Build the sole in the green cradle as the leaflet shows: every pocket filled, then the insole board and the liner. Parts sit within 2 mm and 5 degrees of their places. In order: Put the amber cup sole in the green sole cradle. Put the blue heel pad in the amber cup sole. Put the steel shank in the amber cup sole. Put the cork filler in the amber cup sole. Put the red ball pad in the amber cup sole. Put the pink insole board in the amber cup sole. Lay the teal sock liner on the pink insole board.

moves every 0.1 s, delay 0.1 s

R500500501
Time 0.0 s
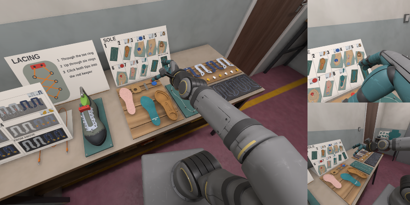C554 R503591359432559544544484588081t513490603i518589604m503590605e545553241

B503497505
B509488519
B518477537
B526468552
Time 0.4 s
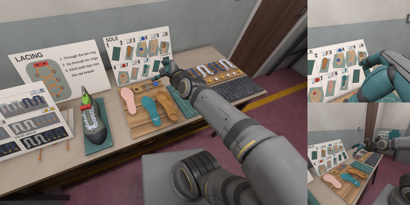C553 R505588359431559542541484590081t513490603i518589604m503590605e552550243

B531463561
B531462563
B528465558
B523472547
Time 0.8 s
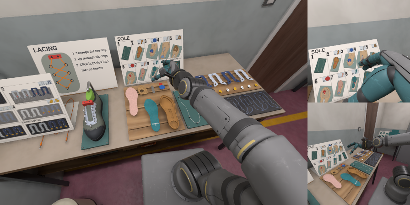C553 R508587359430559541540484590081t513490603i518589604m503590605e555549243

B515482530
hold
hold
hold
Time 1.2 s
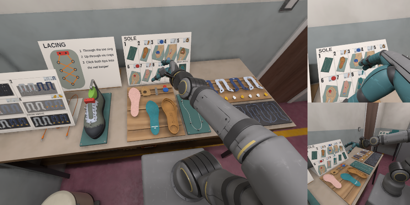C553 R503589360432559544544484588081t513490603i518589604m503590605e545551242

hold
hold
R501500501
hold
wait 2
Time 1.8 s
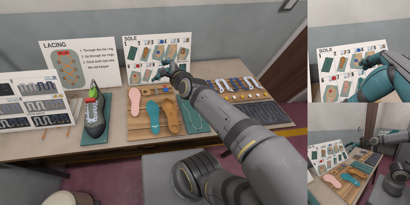C553 R504589361432559544544484588081t513490603i518589604m503590605e546551243

R502500502501500498500
R505500505503500495500
R509501508506500489500
R513501512508499484500
R516501514511498478500
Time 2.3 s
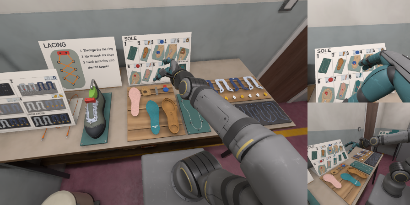C553 R506589363439563548541474587081t513490603i518589604m503590605e545551243

R519500517514496473500
R519500518517494467500e489494510
R518500518518491463500e486494512
R514502517518488460500e484493513
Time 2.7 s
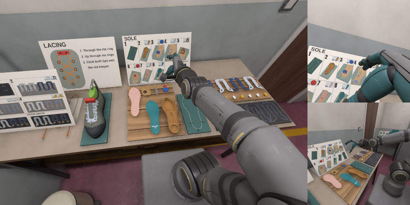C553 R513589369460572557522447582081t513490603i518589604m503590605e542549247

R510506515517484458500e487493516
R505510512516480457500e488493517
R501517507514475456500e489494519
R498524501512471457500e490495519
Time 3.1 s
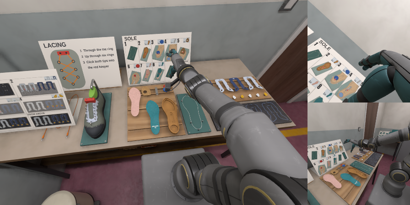C553 R516592373484574565474433570081t513490603i518589604m503590605e538547252

R496533495508468458500e492495520
R496540488504466461500e493495521
R497546482500465464500e495496521
R501549475497465467500e496497520
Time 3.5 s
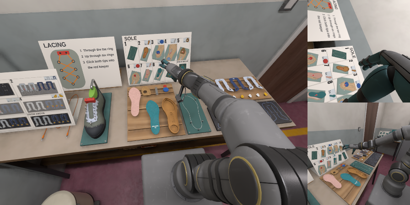C553 R515604370494574567424453545081t513490603i518589604m503590605e535545259

R505549470494466471500e498497519
R509547467491468475500e499498518
R512543466490471478500e500498517
R514537467489474482500e500499515
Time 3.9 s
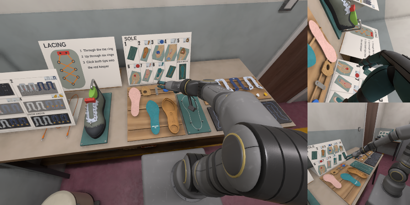C553 R517621359494581559402483513081t513490603i518589604m503590605e535544265

R514531470490478485500
R512523475491483489500
R510517482493488492500
R507509489495493495500
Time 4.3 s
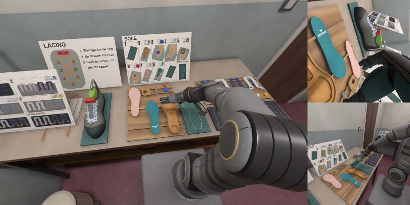C553 R521630349494587549400498491081t513490603i518589604m503590605e535544269

hold
R501501499
hold
hold
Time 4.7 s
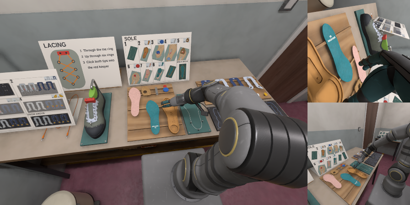C553 R522631348495588547401500489081t513490603i518589604m503590605e535544269

hold
hold
hold
R501500501
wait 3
R500507501t500504501i500497501m500496500
R500516501i500495501m500495500
R500528501500499500500t500504501m500495500
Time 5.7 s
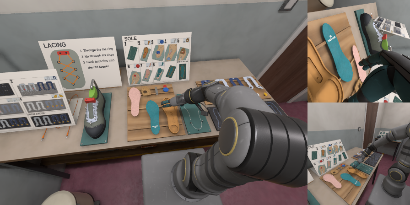C553 R522632348495588547401500489081t513492604i518587605m503588605e535544271

R501535501t500505501i500498501m500499500
R501534501t500510501i500495501m500498500
R501527501t500501500i500499500m500499500
R500516500
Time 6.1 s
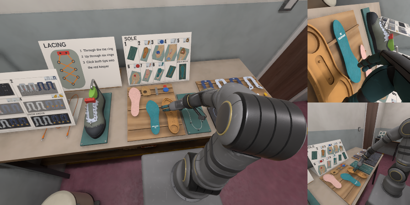C553 R522643348494588547401500488071t513499605i518582606m503584605e537545280

R500508500t500495499
hold
hold
hold
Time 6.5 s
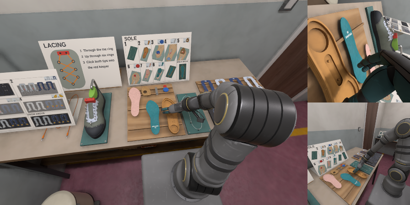C553 R522646348495588547401500488076t513495604i518583606m503584605e537545282

R501505500
R502511500499500500500
R502516500
R501517500
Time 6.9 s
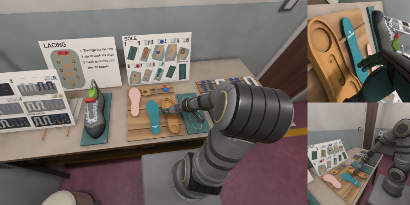C553 R523649348495588546401500488076t513495604i518583605m503584605e537546285

R501516500
R501513500
R501508501
hold
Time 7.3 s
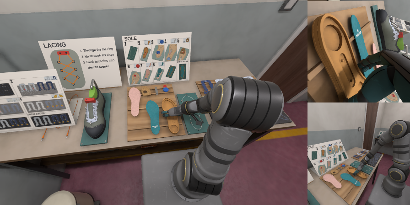C553 R523654348494589546401500488076t513495604i518583605m503584605e538547289

hold
R500500500
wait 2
Rt500506500i500496500m500495500
hold
Rt500505500i500496500m500495500
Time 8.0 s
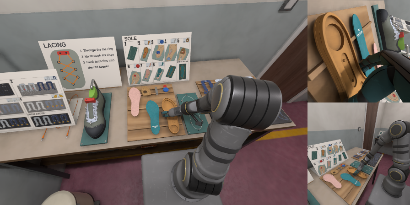C553 R523654348495589546401500488070t513498604i518581606m504581605e538547289

Rt500505500i500496500m500495500
Rt500506500i500496500m500495500
Ri500496500m500495500
Rt499500500i500496500m499500500
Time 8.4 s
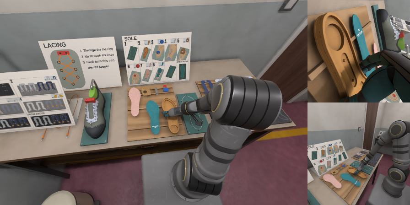C553 R523654348495589546401500488060t513503604i518575606m503577605e538547289

Ri500496500
Rt500502500i500501500
Rt501513500i500496500m501496500
Rt501524498i500489499m501492499
Rt502530496i500482499m501489499
R501497501m500489499
R501491503t501529495i499481498m500487498
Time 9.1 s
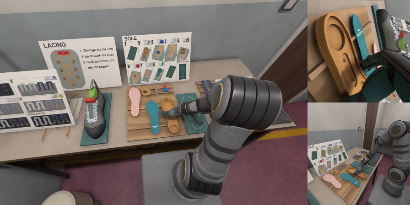C553 R523654348495589546401500488057t513506604i518573605m504577605e538547289

R507483505m500487499
R516476507
R529476509
R543482512
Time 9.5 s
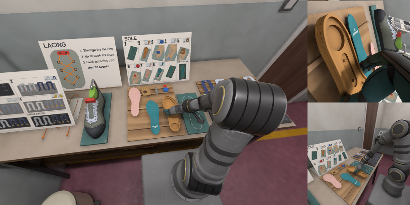C553 R526648349495588546401500488056t513506605i517573605m503576605e538546285

R553490513
R559497513
R556503512
R550509510
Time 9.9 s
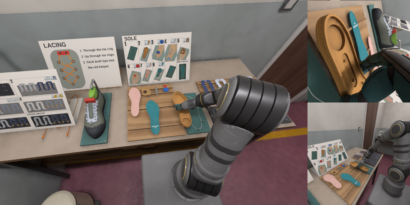C553 R543645354494589546401500488056t513506605i517573605m503576605e543549291

R537513508
R522516504
R509513502
R503508500
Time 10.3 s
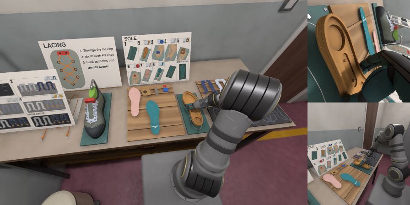C553 R555649356494589546401500488056t513506605i517573605m503576605e547552298

hold
hold
hold
R500500500
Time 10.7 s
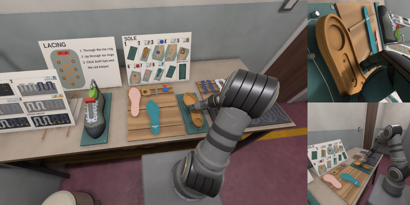C553 R555651356495589546401500488056t513506605i517573605m503576605e547553299

R500501500
R500503499500499500500
R500505499
R500506499
R500507500
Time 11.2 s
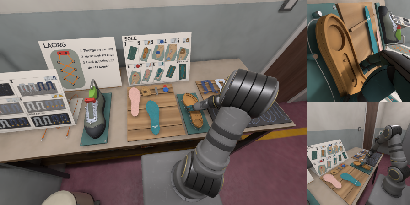C553 R555652355494589546401500487056t513506605i517573605m503576605e548553300

R500507500
R500507500
R500506500
hold
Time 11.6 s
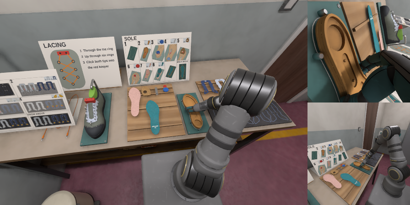C553 R555655355494589546401500487056t513506605i517573605m503576605e548554301

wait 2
Rt500518498i501489499m500493499
Rt500503500i500498500m500499500
Rt500499500i500501500m500501500
Rt500499500i500502500m500502500
Rt500499500i500502500m500502500
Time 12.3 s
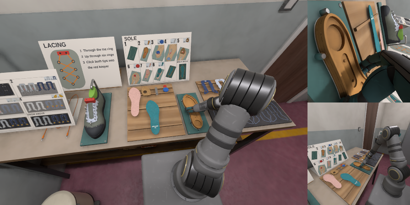C553 R555655355494589546401500487060t513503604i517574605m503577605e549554301

R500500501t500499500i500503500m500503500
Rt500493500i500508500m500507500
Rt500493500i500510500
Rt500495500i501509499m500503500
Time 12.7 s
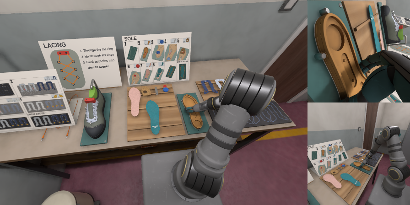C553 R555655356494589546401500487073t513497604i517582605m503583606e549554302

Ri501501500m500499500
R500498500t500501500
R500493500
R500487500
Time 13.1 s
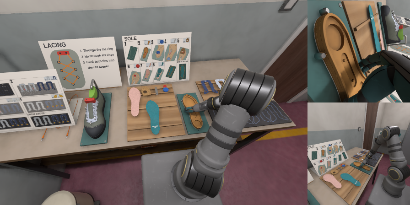C553 R555655355494589546401500487074t513496604i518583605m503583606e548554301

R500480500
R501476500
R501478500
R501484501
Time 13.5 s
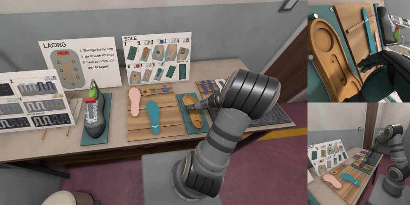C553 R555648355494589546401500487074t513496604i518583605m503583606e546551297

R500491501
hold
hold
hold
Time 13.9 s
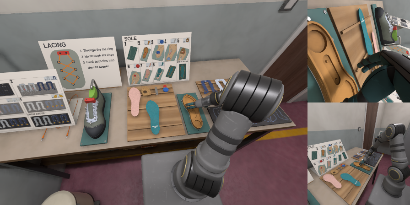C553 R555645355494589546401500487074t513496604i518583605m503583606e546551296

hold
Rt499499500i499500500m500497500
Rt500497500i498502500m500483495
Rt499495499i496504499m501464482
Rt500495499i496505499m501462466
Rt500496499m501475465
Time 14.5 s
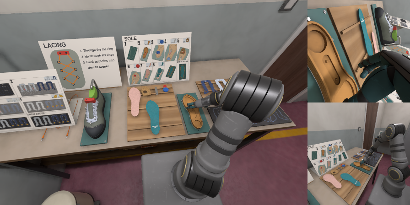C553 R555645355494589546401500487063t513492604i515587605m504548588e546551296

Rm501489478
hold
Rm501498495
Rm500499496
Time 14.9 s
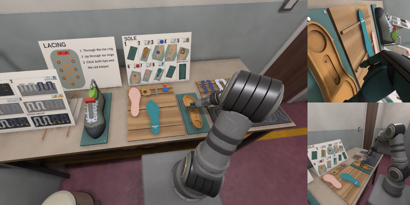C553 R555645355494589546401500487060t513490603i513587604m505537565e546551296

hold
hold
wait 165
R496497505t500507501i499498500
R490495511499500500500t500510499i499493499
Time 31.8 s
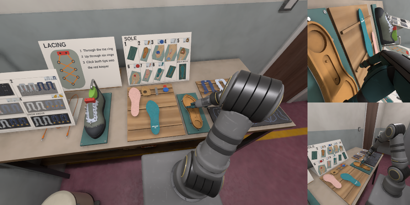C553 R555645356494589546401500487058t513491604i513586605m505536562e546551296

R480496522495500500500t500513494i500488492
R471498532491500499500t500513488i500489490
R463502541487500499500t500510488i500490487
R458503546485500498500t500503498i500499499
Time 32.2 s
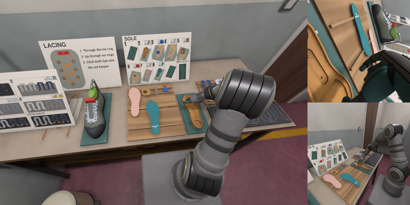C553 R547645365495592538401500487033t513508594i513571595m505536562e543552300

R456504548483501498500t500507499i501492499m500500498
R456505548483501498500t500502497i500498497m500501500
R456505548483501498500t500505497i501495497m500500499
R456506548484500498500t500509497i501492497m500500498
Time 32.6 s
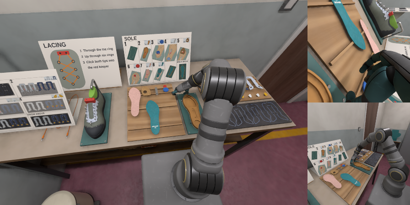C553 R532646380497598519401499488027t513512591i513566592m505537561e539561313

R458508546485500498500t500499499i500501499m500500501
R463511540486500498500
R473514528490501499500
R484516516
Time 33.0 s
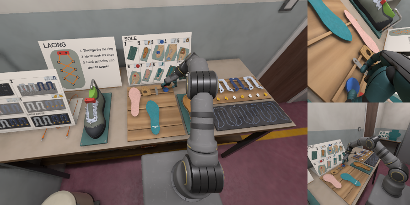C553 R519650393500600501401500488027t513512591i513567592m505537562e534577326

R494512507
R499506503500500500500
hold
hold
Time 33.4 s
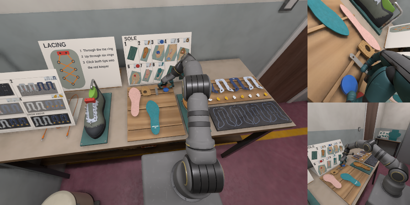C553 R518653395500600500401500488028t513511591i513567591m505537562e534581328

hold
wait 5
R500505499
R500511499
R500515499
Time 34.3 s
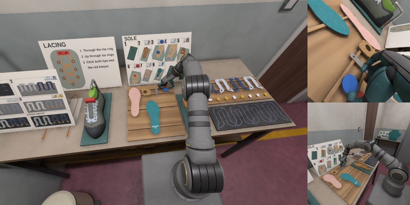C553 R518654395500600500401500488028t513511591i513567591m505537562e534581329

R500514500
R501509500
hold
hold
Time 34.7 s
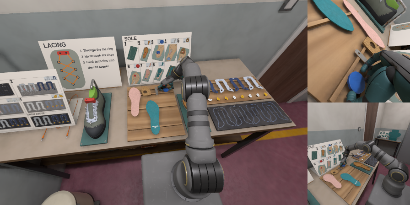C553 R518658395500600500401500488028t513511591i513567591m505537562e534583329

hold
R500500500t500502500i500497500
Rt500505500i500495500
hold
Ri501495500
